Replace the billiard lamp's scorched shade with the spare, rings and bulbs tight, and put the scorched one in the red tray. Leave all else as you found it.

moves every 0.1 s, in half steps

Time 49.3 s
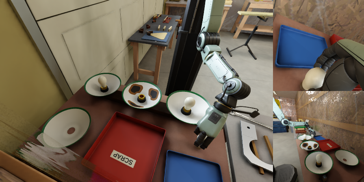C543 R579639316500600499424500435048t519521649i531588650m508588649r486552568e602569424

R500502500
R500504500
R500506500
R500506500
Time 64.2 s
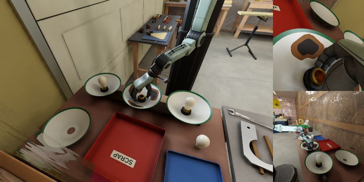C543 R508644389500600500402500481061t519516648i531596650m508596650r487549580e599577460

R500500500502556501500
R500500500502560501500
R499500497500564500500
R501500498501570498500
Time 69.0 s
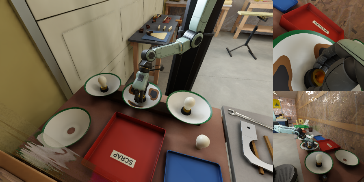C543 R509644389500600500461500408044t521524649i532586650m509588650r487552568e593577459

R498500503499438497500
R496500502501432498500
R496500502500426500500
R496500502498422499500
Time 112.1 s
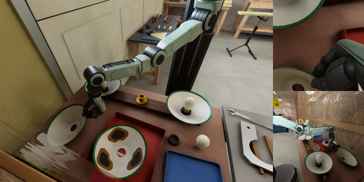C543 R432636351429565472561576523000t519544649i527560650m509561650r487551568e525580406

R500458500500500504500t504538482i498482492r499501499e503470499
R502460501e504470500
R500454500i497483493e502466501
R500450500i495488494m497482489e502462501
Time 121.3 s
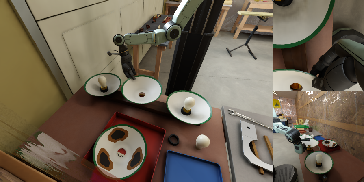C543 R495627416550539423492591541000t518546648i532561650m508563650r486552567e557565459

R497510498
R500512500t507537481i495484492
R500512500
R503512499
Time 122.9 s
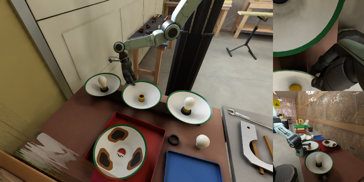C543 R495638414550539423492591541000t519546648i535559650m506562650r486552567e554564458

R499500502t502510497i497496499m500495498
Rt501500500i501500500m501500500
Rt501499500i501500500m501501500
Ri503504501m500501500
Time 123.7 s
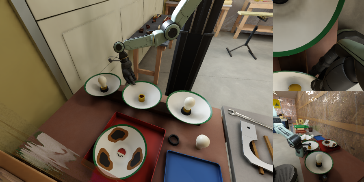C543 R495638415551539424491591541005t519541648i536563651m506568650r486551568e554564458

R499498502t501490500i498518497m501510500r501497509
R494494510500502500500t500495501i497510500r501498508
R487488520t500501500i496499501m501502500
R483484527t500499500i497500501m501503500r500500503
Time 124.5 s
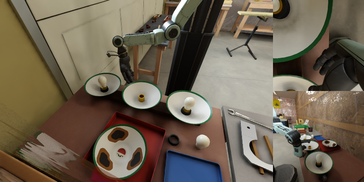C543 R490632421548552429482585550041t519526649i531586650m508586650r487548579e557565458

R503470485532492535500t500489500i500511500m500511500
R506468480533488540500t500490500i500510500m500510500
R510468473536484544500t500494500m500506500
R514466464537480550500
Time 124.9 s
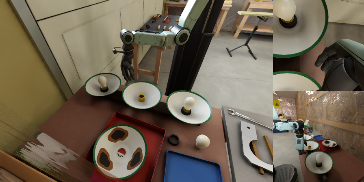C543 R490626418532580450455559566066t519513649i531599650m508599650r487548579e571571454

R520468454535476556500
R527470446532470558500
R532476440527464555500
R537480431520458553500
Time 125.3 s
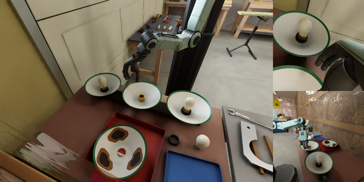C543 R494620407502597477423516562067t519513649i531599650m508599650r487548579e589575454

R543486418515450550500
R547490409510442544500
R551496402506434535500
R551502398505430525500
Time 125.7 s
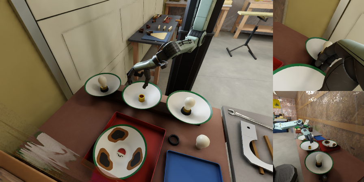C543 R503617388477596481405482524067t519513649i531599650m508599650r487548579e601576462

R550508399504428517500
R548510403502428511500
R543512411502432508500
R537514424504438505500
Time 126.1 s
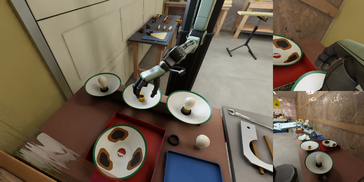C543 R513619367479594474408472473067t519513649i531599650m508599650r487548579e603576464

R533514433505442503500
R532514440503446502500
R528516445504450500500
R529520447506450499500
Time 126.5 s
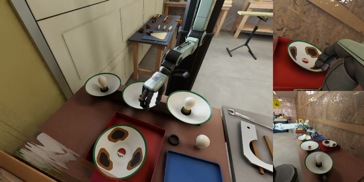C543 R521622354488595472427473437067t519513649i531599650m508599650r487548579e600576460

R530520446506450499500
R532522447507448500500
R536528447510444499500
R544536443512438500500
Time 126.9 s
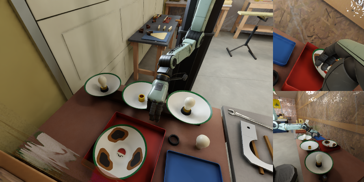C543 R528627342498597476458478412067t519513649i531599650m508599650r487548579e592575451

R550542440516432501500
R559546441521430504500
R564546444520432506500
R564542456517442506500
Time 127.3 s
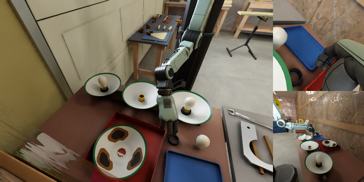C543 R541637330503600492508492401067t519513649i531599650m508599650r487548579e581569434

R557534467515454507500
R541522481509470504500
R523512491503484502500
R509506497
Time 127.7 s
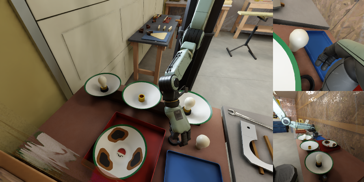C543 R550643325500600500532500405067t519513649i531599650m508599650r487548579e579565424

R503502499500498500500
hold
hold
R500508500
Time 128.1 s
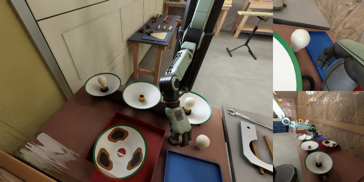C543 R550643325500600500533500406067t519513649i531599650m508599650r487548579e579565424

R497518501
R497528501
R497538501t500504500i500498500m500498500
R499544502t500507500i500495500m500495500
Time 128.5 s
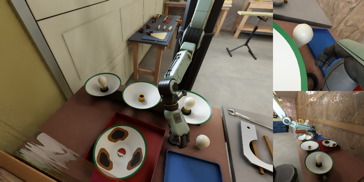C543 R550649325500600500533500406066t519514649i531599650m508599650r487548579e577563422

R499542502i500495500m500495500
R500532500t500505500i500495500m500495500
R502522501t500504500i500495500m500495500
R502510501i500495500m500495500
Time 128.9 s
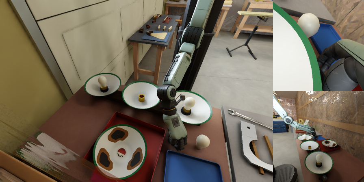C543 R550657326500600500533500406053t519521649i531593650m508592650r487548579e575561418

R500502500500500500500t500503500i500495500m500495500
Rt500499500i500495500m500495500
Ri500499500m500500499
Rt501511498i499497499m500496498r500500499
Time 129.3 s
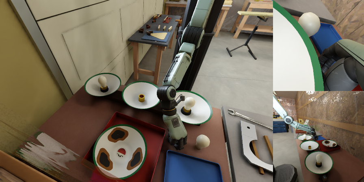C543 R550657326500600500533500406049t519519649i531588650m508588650r487548579e575561418

Rt502523496i499493499m500492498r500500497
Rt502530493i499487497m499487496r500500496
hold
R500498500i498485497m500485496r500500497
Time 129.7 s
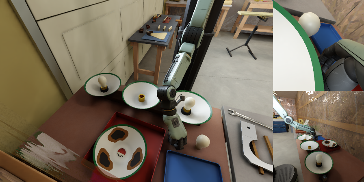C543 R550657326500600500533500406045t520524648i531588650m508589650r487548576e575561418

R500486500r500500497
R498472499m500485496r500500497
R497450501499500502500r500501497
R495432504497496505500r500501497
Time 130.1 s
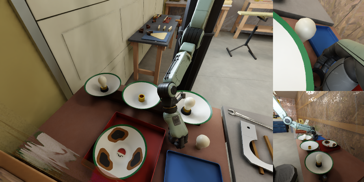C543 R549651325499600500533500406045t520524648i531588650m508588650r487549572e577563421

R485422512492486512500
R473420520488478519500r500501497
R462424537484470521500
R451428559480460520500
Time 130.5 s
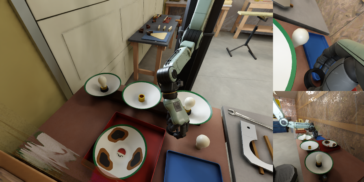C543 R544633330487599489548497412045t520524648i531588650m508588650r487550568e580568431

R444438580481456519500r499502499
R439450592485456516500
R438466596490458515500
R436480597499462516500
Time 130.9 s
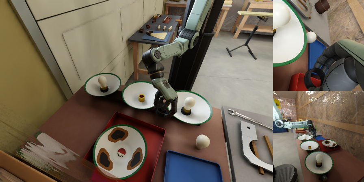C543 R530621348481594471574495433045t520524648i531588650m508588650r486552567e578570440

R435494594509464520500
R432508592518466524500
R436522592526464519500
R444532595536456511500
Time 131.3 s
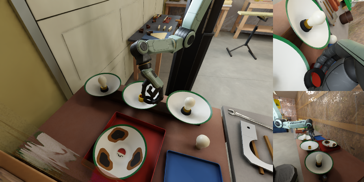C543 R516623369474593475589513456045t520524648i531588650m508588650r486552567e572569442

R457534589542454501500
R470530576543454492500
R484526559536462488500
R495526537525476490500
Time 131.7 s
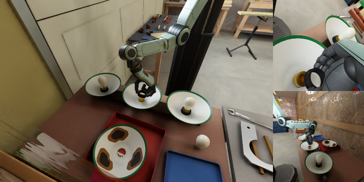C543 R510630387482598494598517492045t520524648i531588650m508588650r486552567e560562435

R501526520515488495500
R502524508
R501518503503500499500
hold
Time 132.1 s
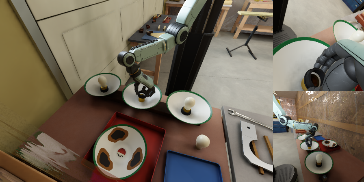C543 R510635390485599500599515498045t520524648i531588650m508588650r486552567e558560433

hold
hold
R500500500
R500502500t501527493i499486497
R499504497
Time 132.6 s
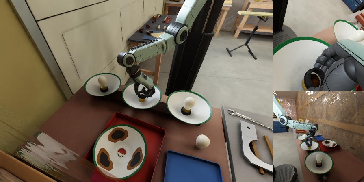C543 R510635390485599500599515498045t520524648i531588650m508588650r486552567e558560433

R499506497499500502500
R498508499
R499508502
R496504500
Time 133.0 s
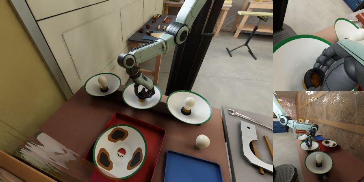C543 R509637389484599500599516498045t519524648i531588650m508588650r486552567e557560433

R496504500501500498500
R496504500500500496500
R496506500500500493500
R496508500499500490500
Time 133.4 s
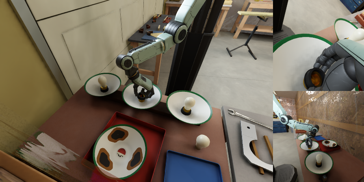C543 R509638389488599500599512498045t519524648i531588650m508589650r486552567e554558431

R496508500500500488500
R496508500500500486500
R496508500499500487500
R497508501499500490500
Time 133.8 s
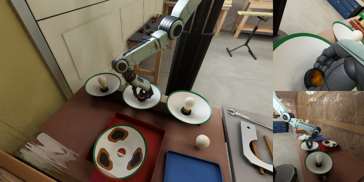C543 R508640389498600500600502498045t519524648i531588650m508588650r486552567e546551428

R500508500
R500508500
R500510500
R500508500
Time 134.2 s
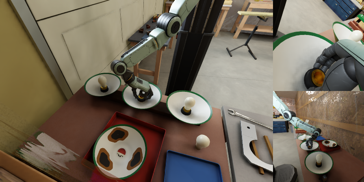C543 R508642389500600500600500498045t519524648i531588650m508588650r486552567e542547426

R500508500
R500512500
R500500500
hold
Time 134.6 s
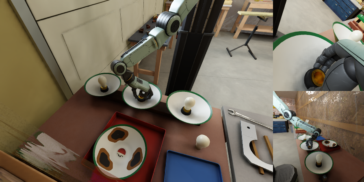C543 R508642389500600500600500498045t519524648i531588650m508588650r486552567e542547426

hold
hold
hold
hold
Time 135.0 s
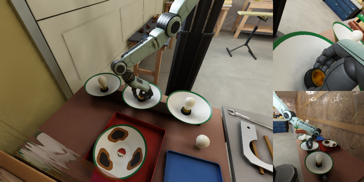C543 R508642389500600500600500498045t519524648i531587650m508588650r486552567e542547426

R498502499500508500500
R500502500500534500500
R500502500499558502500
R500502500499574502500
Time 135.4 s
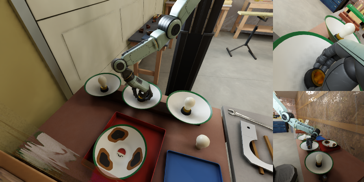C543 R508642389500600500597500475045t519524648i531588650m508589650r486552567e546553432

R498502499500586500500
R498502499500590500500
R498502499499592502500
R498502499501592503500
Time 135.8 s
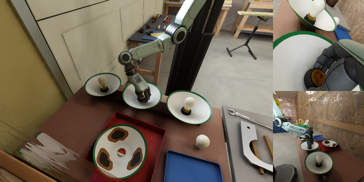C543 R508642389501600500560500420045t519524648i532588650m508588650r486552567e562565445

R498502499501590503500
R498502499499586502500
R497502501499582502500
R497502501501576503500
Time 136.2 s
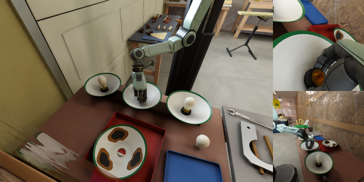C543 R509642389501600500499500400045t519524648i532588650m508588650r486552567e581573454

R497502501501570503500
R497502501501564503500
R497502501501558503500
R497502501500554500500
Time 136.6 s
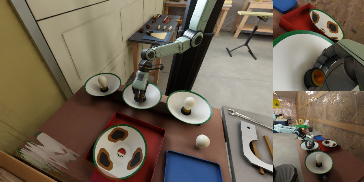C543 R509643389500600500452500413045t520524648i532588650m508588650r486552567e594576459

R497502501500552500500
R497502501502548501500
R497502501502546501500
R497502501502548501500
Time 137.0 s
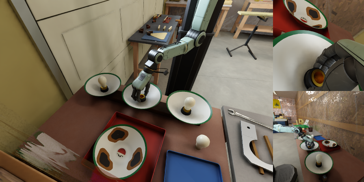C543 R508643389500600500423500437045t520523648i532587650m508588650r486552567e599576461

R499502502502548501500
R499502502500546500500t502528494i497486497
R497502501500546500500
R499502502502550501500
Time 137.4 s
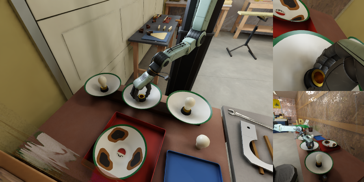C543 R508643389500600500405500468045t520523648i531587650m508588650r486552567e599576460

R499502502502552501500
R499502502500556500500
R499502502500562500500
R499502502501566498500
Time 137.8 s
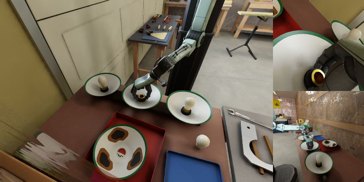C543 R508643389500600500401500511045t520523649i530587650m508587650r486552567e595575455

R499502502501570498500
R499502502500576500500
R499502502502582501500
R499502502501586498500
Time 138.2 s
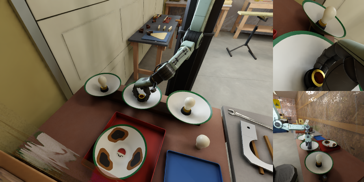C543 R508643389499600499423500564045t520523649i530587650m508587650r486552567e586572441

R500502500501586498500
R500502500501586498500t501529493i499487497m500487496
R500502500501588498500
R500502500499586497500
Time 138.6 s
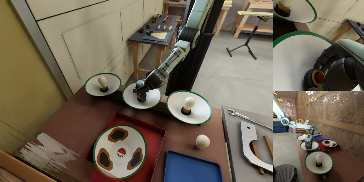C543 R508643389499600500479500598045t519523649i531587650m508587650r486552567e571563425

R500502500499584497500
R500502500499582497500t501519497i499491499m500491498
R500502500499574497500t501504500i500498500m500498500
R500502500499560497500t501500500i500501500m500501500
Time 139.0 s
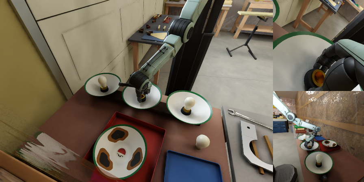C543 R508643389499600501539500592046t518522649i531587650m508588650r486552567e555549414

R500502500498534499500t501499500
Ri500501500
Rt501499500i500501500m500501500
Rt501497500i500504500m500504500
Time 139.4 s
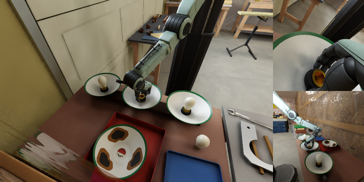C543 R508643389499600501553500585050t518520649i531589650m508590650r486552567e551546413

R501500498t501494500i499508500m500508500r500498504
Rt501495500i499506500m500506500r501497507
R500500500500498500500t501498500m500503500r501497508
R500500500500478500500r500499507
